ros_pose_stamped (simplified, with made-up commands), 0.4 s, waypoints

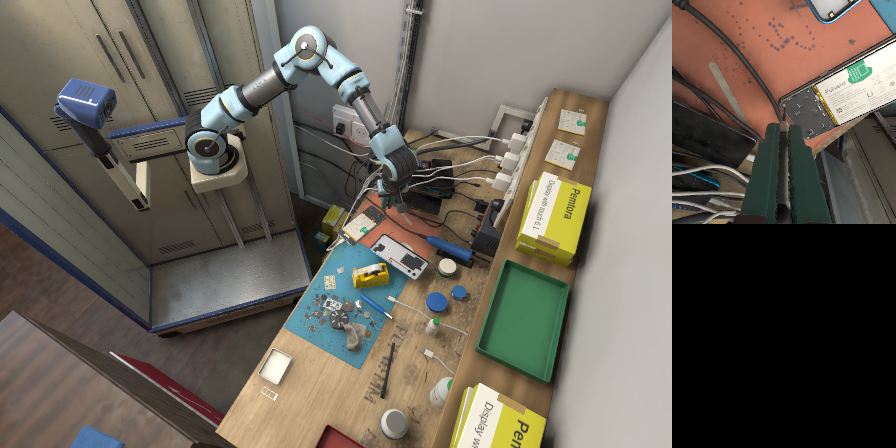R 638 -420 77, 3 23 -97, -98 18 1, 7. Camera 317 -1052 970, 14 56 -82, 96 -28 -3
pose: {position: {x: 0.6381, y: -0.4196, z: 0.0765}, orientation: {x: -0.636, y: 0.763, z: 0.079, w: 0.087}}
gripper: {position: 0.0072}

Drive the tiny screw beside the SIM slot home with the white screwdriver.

pose: {position: {x: 0.6439, y: -0.4180, z: 0.0765}, orientation: {x: -0.891, y: 0.437, z: 0.108, w: 0.047}}
gripper: {position: 0.0000}
